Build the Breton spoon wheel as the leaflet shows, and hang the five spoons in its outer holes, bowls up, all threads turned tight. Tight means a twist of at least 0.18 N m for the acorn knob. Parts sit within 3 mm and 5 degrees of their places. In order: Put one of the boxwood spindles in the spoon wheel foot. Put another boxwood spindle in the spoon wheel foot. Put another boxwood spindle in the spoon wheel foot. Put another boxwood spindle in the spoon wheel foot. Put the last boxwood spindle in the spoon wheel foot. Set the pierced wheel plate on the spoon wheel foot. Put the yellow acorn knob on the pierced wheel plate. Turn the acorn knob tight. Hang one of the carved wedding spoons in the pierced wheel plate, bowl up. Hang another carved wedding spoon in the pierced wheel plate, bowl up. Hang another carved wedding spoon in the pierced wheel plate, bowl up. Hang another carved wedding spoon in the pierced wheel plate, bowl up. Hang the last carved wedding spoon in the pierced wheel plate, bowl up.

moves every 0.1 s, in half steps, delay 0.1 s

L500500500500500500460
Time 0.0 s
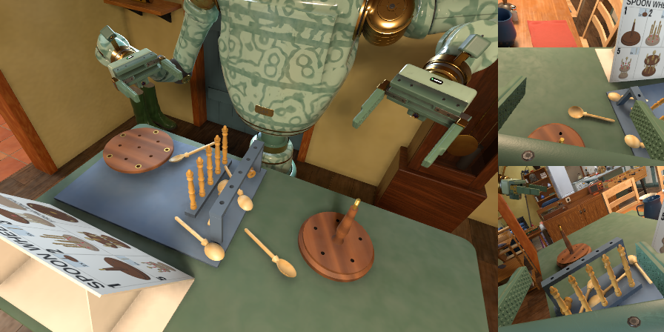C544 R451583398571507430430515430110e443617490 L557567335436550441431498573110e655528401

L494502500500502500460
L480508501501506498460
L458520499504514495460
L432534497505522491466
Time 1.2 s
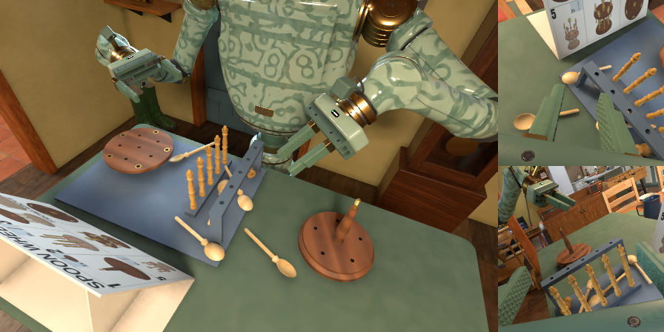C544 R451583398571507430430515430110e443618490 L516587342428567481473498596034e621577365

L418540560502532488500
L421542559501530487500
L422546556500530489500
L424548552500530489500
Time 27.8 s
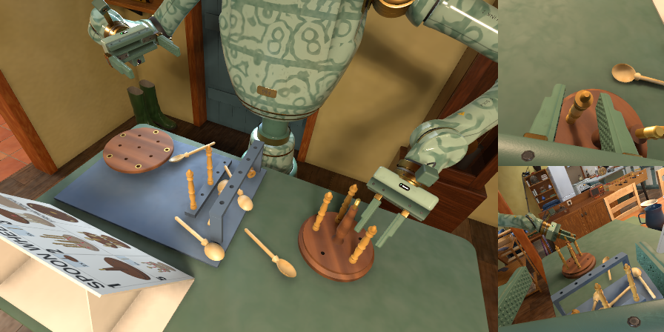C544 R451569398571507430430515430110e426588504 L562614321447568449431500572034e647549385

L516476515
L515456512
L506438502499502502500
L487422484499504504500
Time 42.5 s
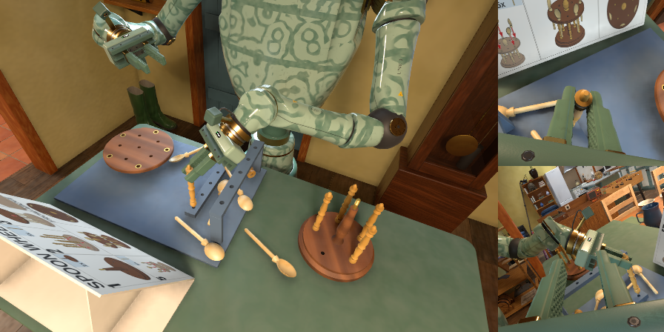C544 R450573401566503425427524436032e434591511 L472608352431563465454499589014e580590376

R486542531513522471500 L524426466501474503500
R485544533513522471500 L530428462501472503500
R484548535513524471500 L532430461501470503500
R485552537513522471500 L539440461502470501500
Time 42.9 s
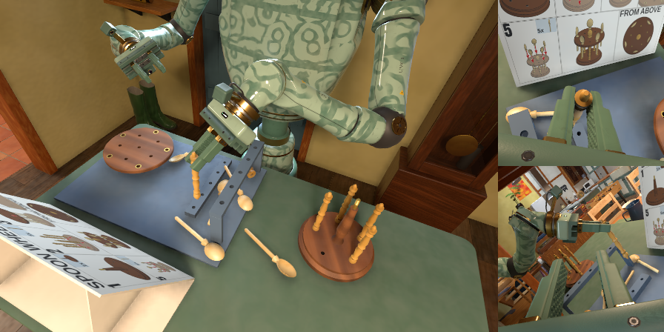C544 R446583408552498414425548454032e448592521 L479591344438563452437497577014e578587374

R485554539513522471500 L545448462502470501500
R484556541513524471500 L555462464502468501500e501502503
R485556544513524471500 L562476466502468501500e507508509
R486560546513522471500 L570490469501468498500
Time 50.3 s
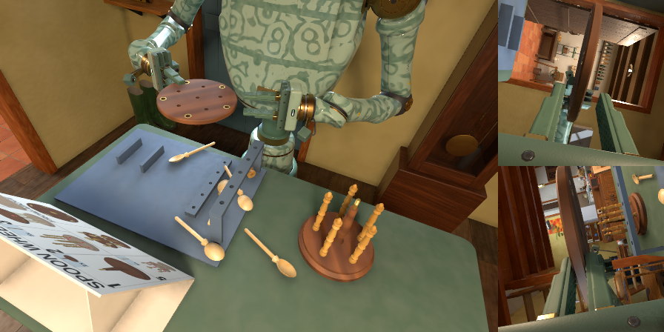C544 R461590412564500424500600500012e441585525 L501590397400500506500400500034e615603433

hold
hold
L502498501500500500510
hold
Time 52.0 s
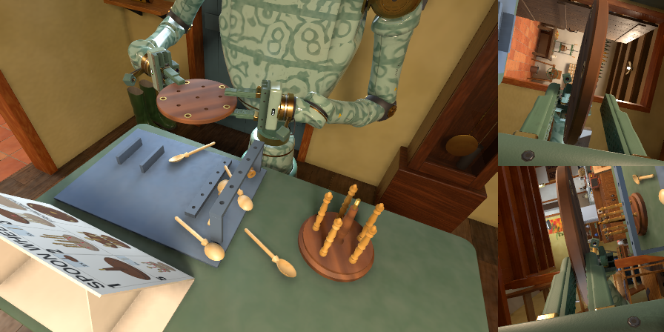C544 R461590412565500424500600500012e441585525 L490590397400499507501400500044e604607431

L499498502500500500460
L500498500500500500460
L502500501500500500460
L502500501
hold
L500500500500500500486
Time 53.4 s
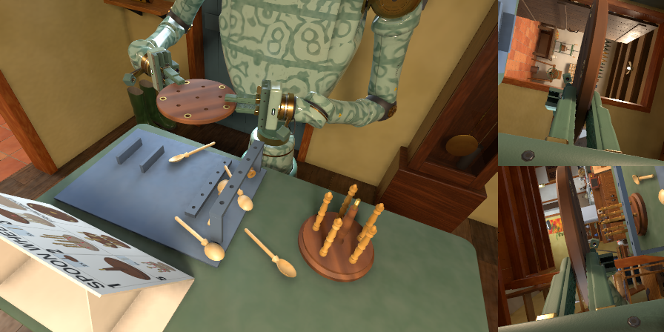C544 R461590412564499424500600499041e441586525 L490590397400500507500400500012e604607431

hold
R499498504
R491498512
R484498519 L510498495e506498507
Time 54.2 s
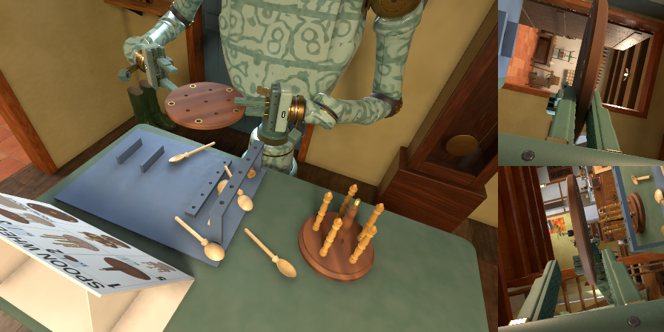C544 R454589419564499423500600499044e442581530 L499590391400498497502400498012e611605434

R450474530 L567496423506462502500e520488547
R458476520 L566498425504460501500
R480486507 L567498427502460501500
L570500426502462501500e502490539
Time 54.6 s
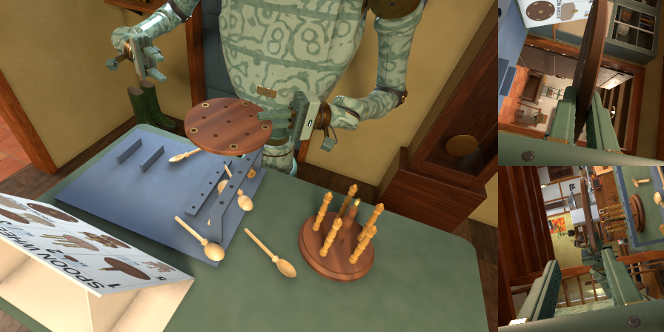C544 R446585424564499424500600499044e440578532 L513590375405499470502400496012e615602443

L572500425502462501500e494494538
L571500427500460500500e485496537
R499500502 L573500430500460500500e477498536
L579502436500460500500e477498538
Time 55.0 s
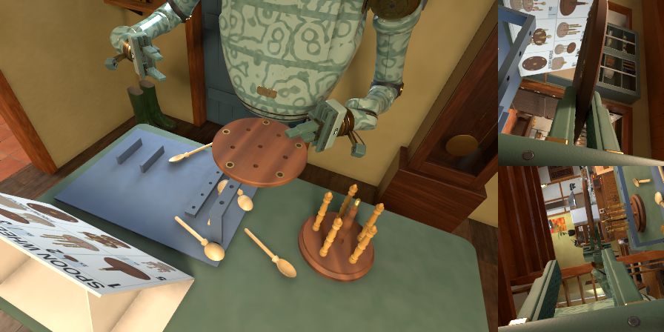C544 R446585424565499424501600499044e440578532 L528590360417500445503400495012e612601451

L585504447498460499500e482494540
L594506462496460499500e493486546
L605508474496462499500e506476550
L611512485494462498500e522466549
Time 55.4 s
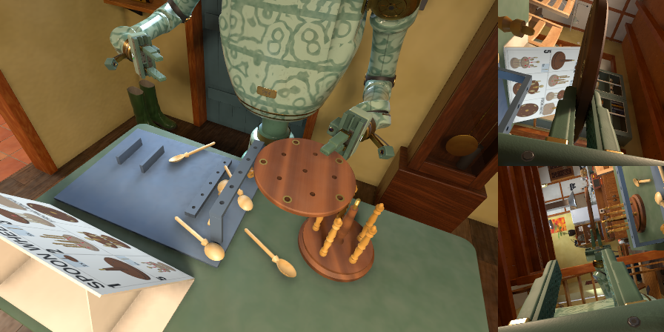C544 R446585424564499424501600499044e440578532 L548592352435500424502400497012e611598460

L612516492495462496500e547456538
L594524496497468497500e602442497
L554532500496482499500e626442452
L522530500e591460448
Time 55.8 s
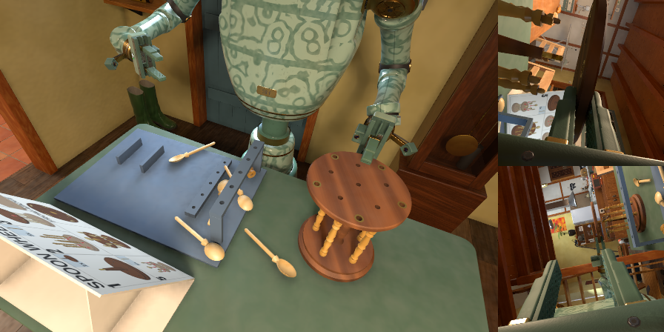C544 R446585424565499424501600499044e440578532 L566597351453500412501400500012e628588461

L504514500e539482470
Le510496491
hold
hold
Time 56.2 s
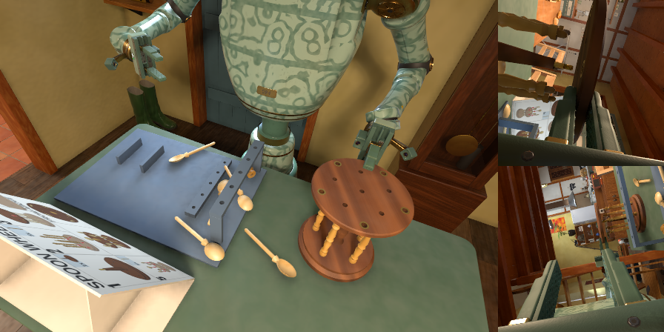C544 R446585424564499424501600499044e440578532 L567599351452499412501400500012e633585458

hold
L499500497
L497502497
L498504495
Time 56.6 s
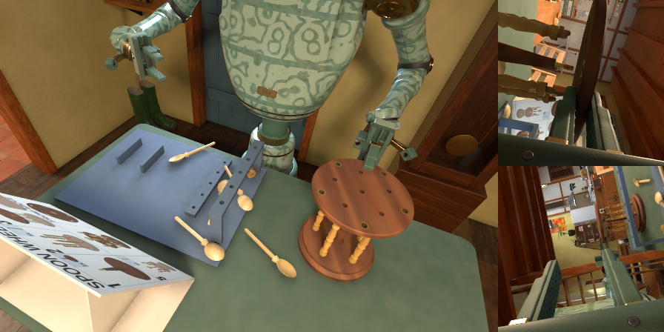C544 R446585424564499424501600499044e440578532 L566599350453499412501400500012e633586457

L498504495498498499500
L500506496
L499508497
L500510500
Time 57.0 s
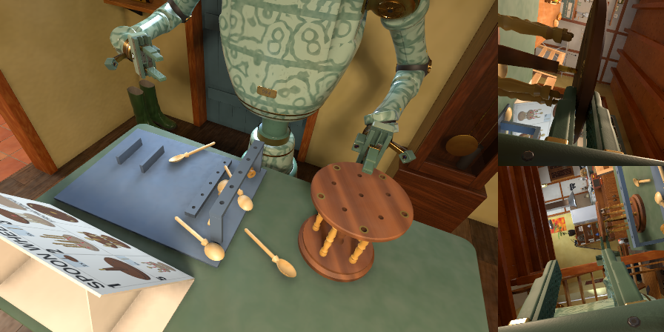C544 R446585424564499424501600499044e440578532 L566601349453499412500400501012e633587456

L500510500
L500510500
L500510500
L499510502
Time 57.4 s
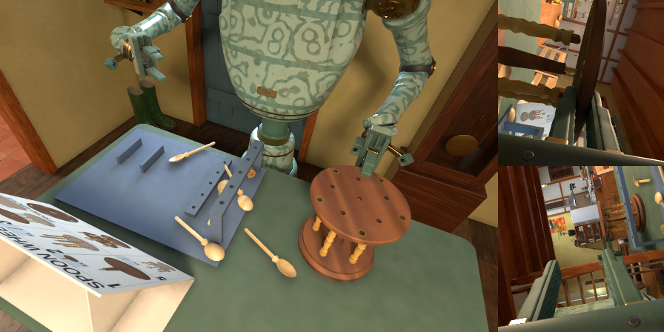C544 R446585424564499424501600499044e440578532 L566604349453499412500400501012e634586454

L499510502
L500510500
L500510500
L500508500
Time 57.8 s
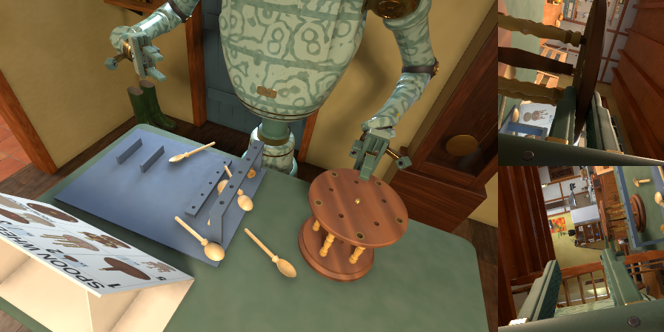C544 R446585424564499424501600499044e440578532 L566606350453499412500400501012e635586452

L500506500
L500504500
L500502500
hold
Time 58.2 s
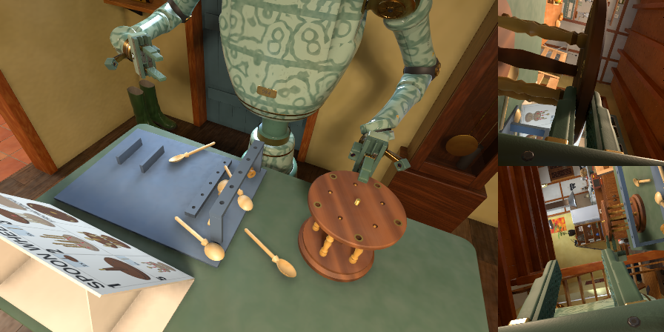C544 R446585424564499424501600499044e440578532 L566607349453499412500400501012e636586451

hold
R500500500500500500504 L500500500500500500532
hold
hold
R500498500
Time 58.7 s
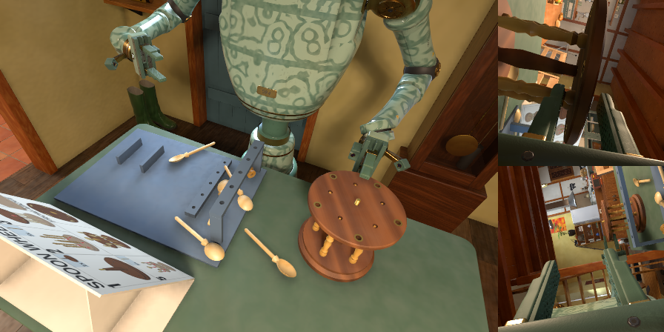C544 R446585424564499424501600499048e440578532 L566607349453499412501400501044e636586451

R503500499499498502500 L503500508e513490494
R508504497498496506500 L510500519e522480498
R516512493494492510500 L517500533501502498500e527468508
R524518488490488515500 L524498542502504494500e532454517
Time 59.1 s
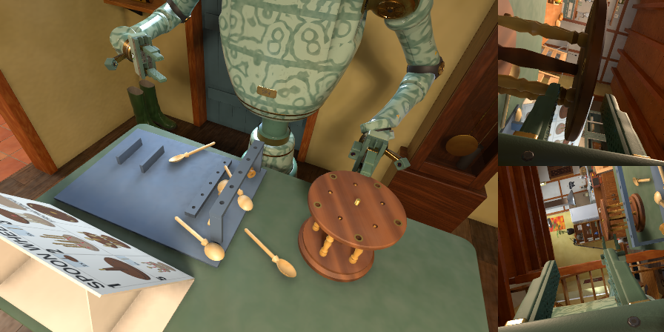C544 R447586423566500425498600498048e439578531 L568608352453499412500400501044e639582452

R529522486486486520500 L527496536505508487500
R532524484485484522500 L521494517508512480500
R534528483484482524500 L518492498513514473500
R533530481484480526500 L513490490513516471500
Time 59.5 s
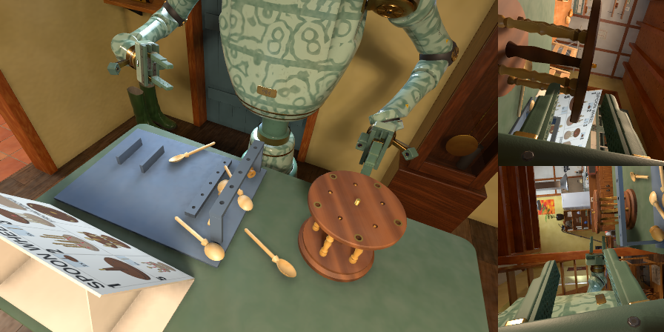C544 R453591420574502432484598487048e435581525 L572607358448509415489401496044e645573456

R533528483484480526500 L510486491514520469500e439536562
R534528485484482526500 L512486492514520469500e440544543
R534528485484482524500 L516490491515518467500e478526502
R535530481484482524500 L513490488514518469500e517504468
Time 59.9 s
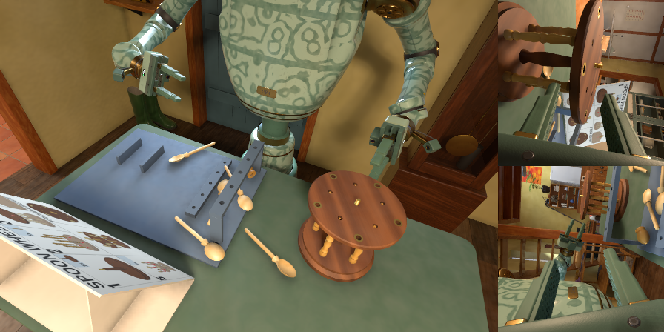C544 R460597416581509442470591471048e430584518 L575604356442530425466407490044e636580463

R535530481484480526500 L510486485514520469500e541488443
R533530483484482526500 L508482484514522469500e554478429
R531530482484482526500 L506480485514522469500e561466416
R533528483484482526500 L506478485513522471500
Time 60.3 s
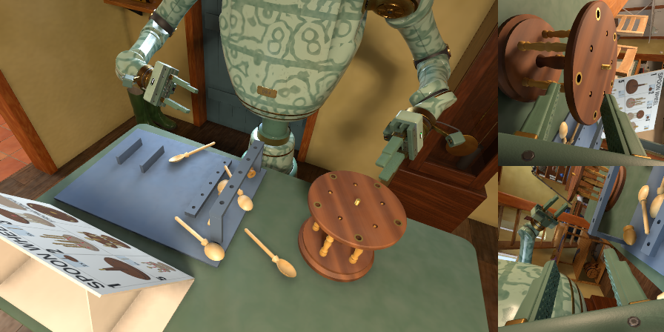C544 R468603412586518452459580456048e427586510 L577601353440550437444418488044e646576449

R533530483484480526500 L505476483513522471500
R531530482484482524500 L505476481513522471500
R530530484484482524500 L503476482513522471500
R530528484484482526500 L503476482513524471500
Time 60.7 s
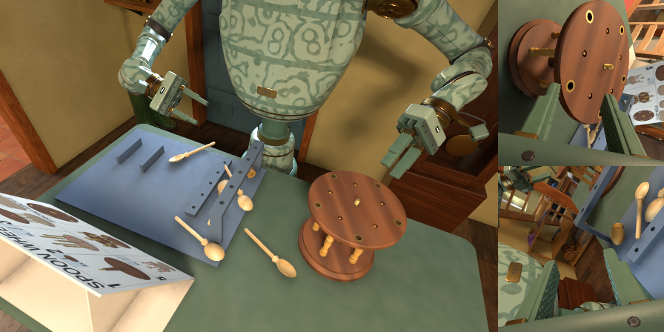C544 R475610408588528462453566441048e425589501 L578596350444568453426433491044e656562428

R531530482484482526500 L505476483513524471500e514442409
R531530480484482526500 L507478481513524471500
R531530482484482526500 L509480482512524470500
R531530482484482526500 L509482482511524472500
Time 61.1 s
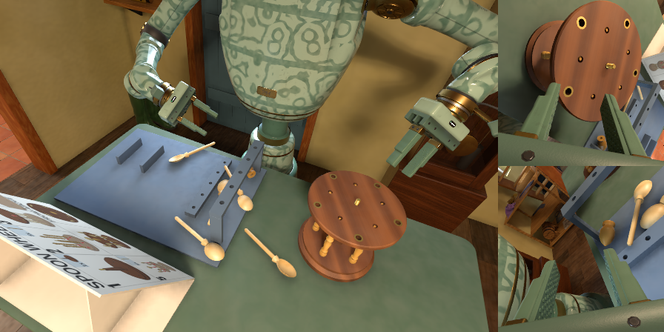C544 R481616404586540469451549427048e424591492 L579592346454583469413451499044e658549409

R531530482484482524500 L509486482511524472500
R529530481484480526500 L510488480511524472500
R529530481484480526500 L512492481511524472500
R529530481482482525500 L512494481511526472500
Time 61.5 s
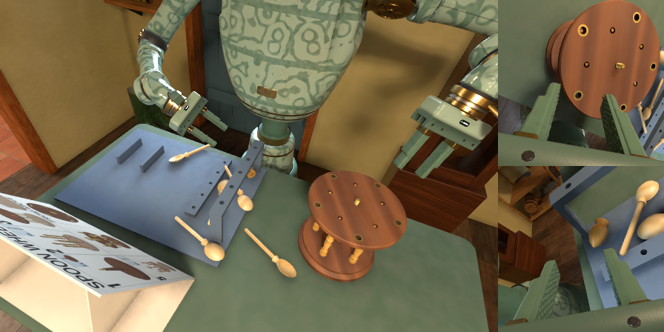C544 R489624400581554476456528415048e425593483 L581589342470594485405472515044e655537395

R528528483482482523500 L514494482511526472500
R528528483484482524500 L514494480509526471500
R526528482484482524500e515510461 L514494480509524471500
R524526482485484522500 L512494481510524474500e461450452
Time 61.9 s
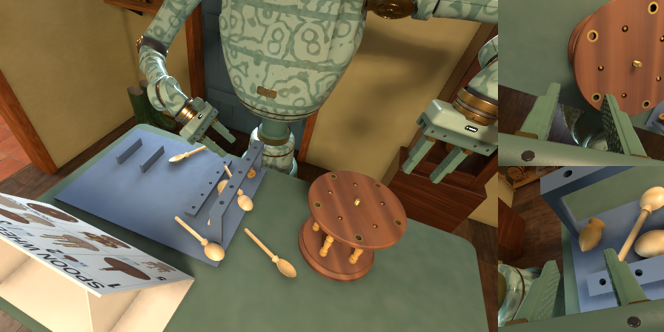C544 R494629396575563479463513408048e427595475 L583588338485599494405488529044e648526384

R521520485488486519500 L510494485509520478500e467456464
R514514491490490513500 L509496488504514484500e473470475
R508508495495496509500 L505498493501508492500
L503498499
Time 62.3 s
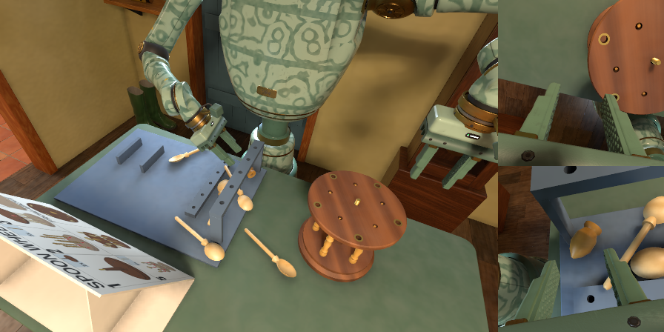C544 R498634393568571480471501404048e429596470 L585587335500600501409499542044e642519378

hold
hold
hold
R503504499 L500500500500488500500
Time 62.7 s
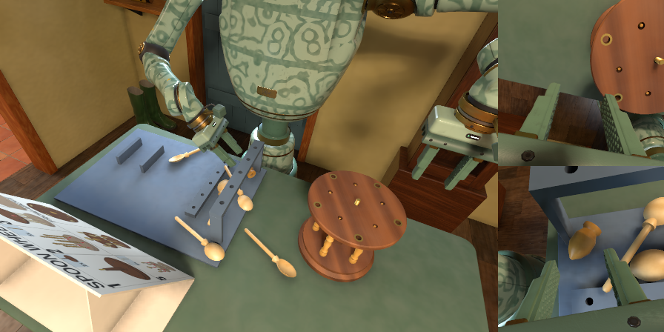C544 R498634393568571480471500404048e429596470 L586587335500600501409499542044e642519378

R508508497 L500500500500476500500
R517518496 L500498500500468500500
R522524493 L499498502500462500500
R526528493 L499498502500460500500
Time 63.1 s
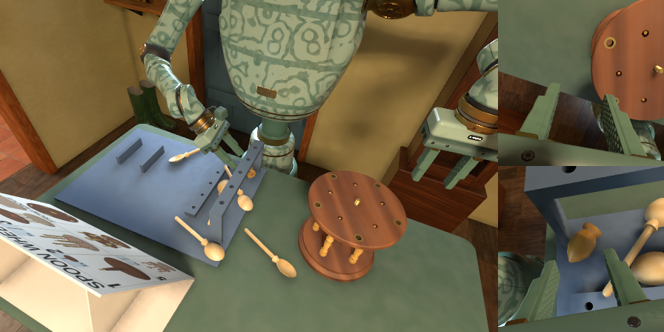C544 R500637392568571480471501404048e432597469 L586587335500600501403499525044e642519378

R527528491498498499500 L500500500500460500500
R519522495 L500500500500464500500
R512512496499500502500 L500500500500470500500
R504506500 L499498502500484500500
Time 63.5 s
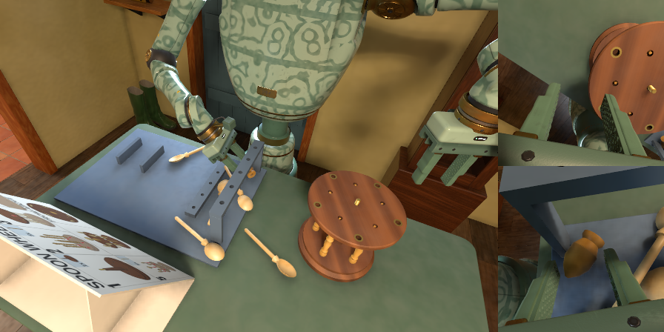C544 R505642391568570480472500404048e436599467 L586587335499600501400499497044e642518378

hold
hold
hold
R500500500
R500502500
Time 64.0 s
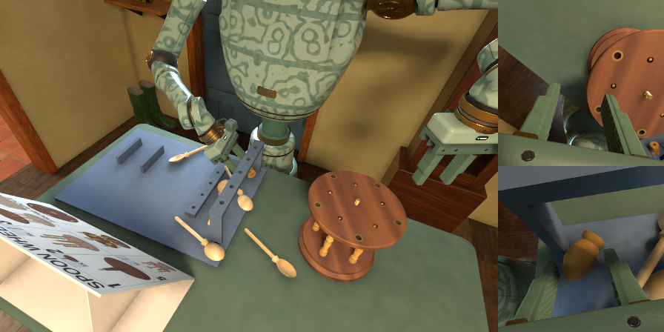C544 R505642391567571480472500404048e436599467 L585587335499600501400499493044e642517378

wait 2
R500500500500500500460
R500500500500500500460
R500500500500500500465
hold
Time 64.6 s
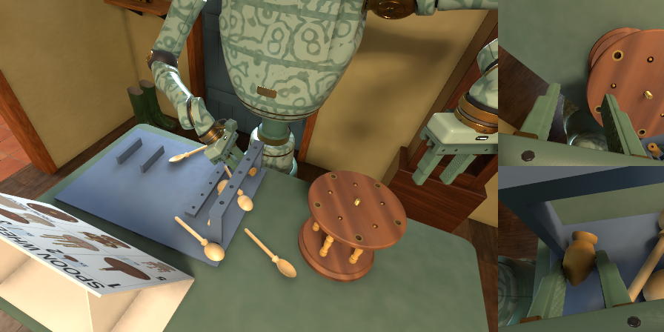C544 R505642391568571480472500404031e436599467 L585587335499600501400499493044e642517378

hold
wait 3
R497490501 L500500500500484500500
R493480502 L500500500500468500500
R490472503 L500498500500462500500e500500500
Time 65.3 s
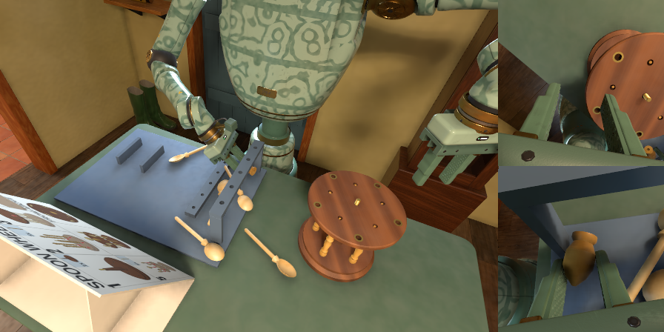C544 R504640391567571480471500404031e435599467 L585587335499600501402499478044e642517378

R490474505 L502498501500464500500
R495484502 L502500501500478500500
L500500500500492500500
R500498500
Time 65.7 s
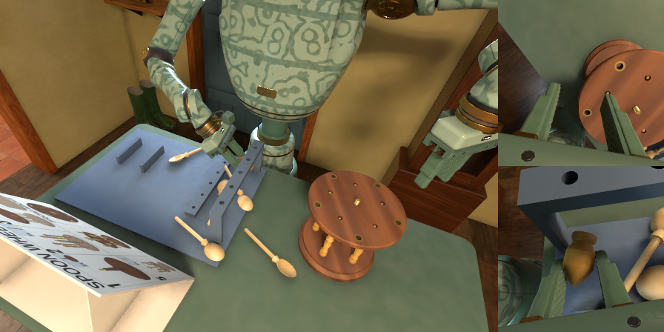C544 R503637391567571480472500404031e433598467 L586587335499600501406499465044e642517378

hold
hold
hold
R492478503 L499498502500494500500
R483458506503504497500 L499498502500488500500
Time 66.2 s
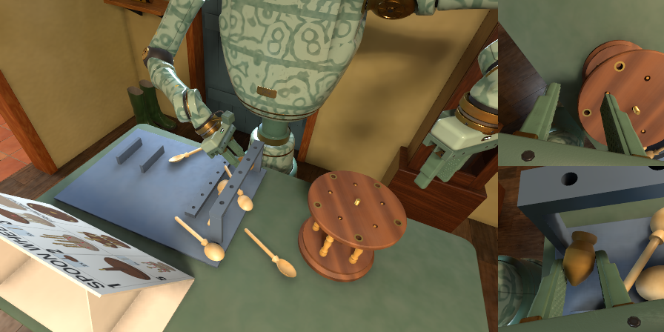C544 R502634391567571480471500404031e432597467 L585587335499600501407499463044e642517378

R481458505511510494500 L499498504498480499500
R483466504521516489500 L499498504498472499500
R483472504527522487500 L499498504500468500500
R483472504529524486500e501502509 L499500504500464500500
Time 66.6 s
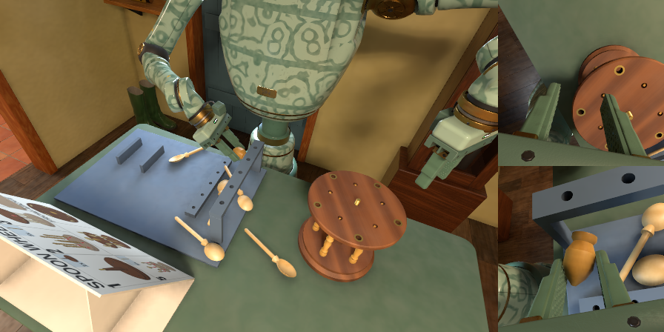C544 R499628392570569481462514409031e429595468 L585587335499600500415499448044e642516378

R486474503529524486500 L498498506500464500500
R488474504527522485500 L498498506500464500500
R486474503527522485500 L500498504500464500500e500502500
R486476503529524486500 L499498504500462500500
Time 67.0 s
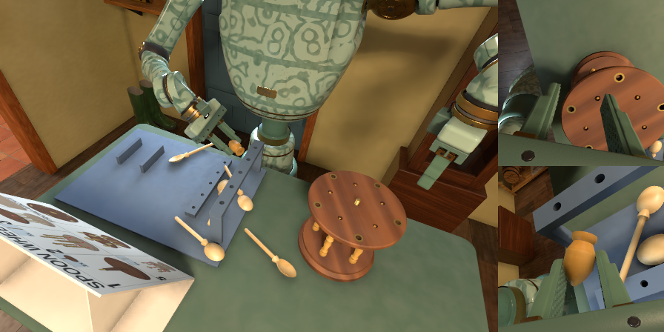C544 R496622393574565483450537422031e429595470 L585587336499600500432499427044e642515378

R486476503529524486500 L499498504500462500500
R486474503527524485500 L499498504500464500500
R489474500527522487500 L498496506500464500500
R493474497528522487500 L500498506500464500500
